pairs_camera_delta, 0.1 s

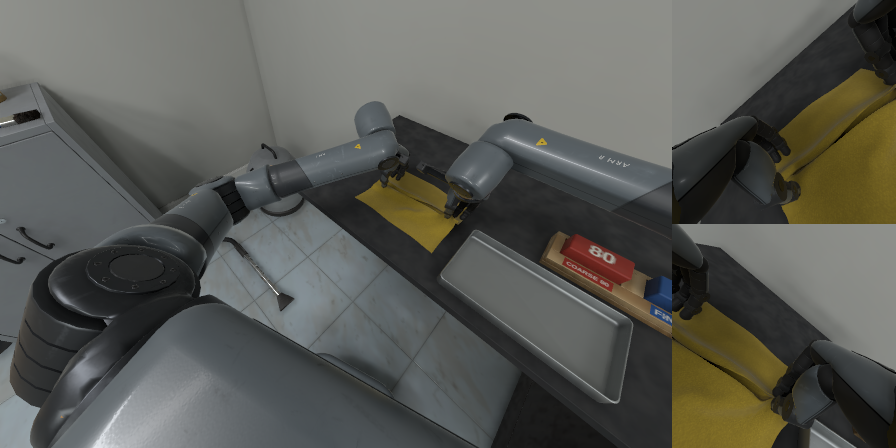R 298 -35 573, 2 60 80, 73 -56 40, 0, tips 17 30 123, 23 45 123, 6 45 124, -13 47 121. L 162 -134 662, -3 62 79, -73 53 -44, 38, tips 17 -19 124, 26 -74 125, 6 -74 125, -15 -74 121. Base. Camera 479, 0 -61 -79

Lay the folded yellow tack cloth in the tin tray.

R: position x=+0 y=+0 z=+0 thumb thumb_x=+1 thumb_y=+15 thumb_z=-4 index index_x=-1 index_y=-8 index_z=-3 middle middle_x=+0 middle_y=-3 middle_z=-1 ring ring_x=+0 ring_y=+0 ring_z=+0 | L: position x=+0 y=+9 z=+12 rotation rx=+0.1 ry=+0.1 rz=-0.1 grip=+1 thumb thumb_x=+0 thumb_y=+0 thumb_z=+0 index index_x=+0 index_y=+1 index_z=+0 middle middle_x=+0 middle_y=+0 middle_z=+0 ring ring_x=+0 ring_y=+0 ring_z=+0 | base forward=+0 left=+0 turn_left=+0.0
